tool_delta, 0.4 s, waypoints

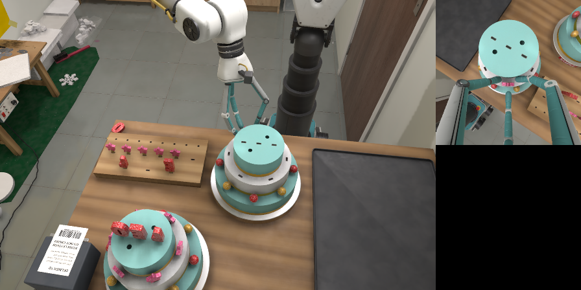R 43 659 558, 15 93 -33, -98 19 10, 37, tips 0 -25 199, 22 13 200, -21 13 200. Base. Camera 1638, -3 79 61, 100 4 0

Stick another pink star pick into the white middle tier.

R497504474500500500500t500500500i500500499m500500500 B500500500
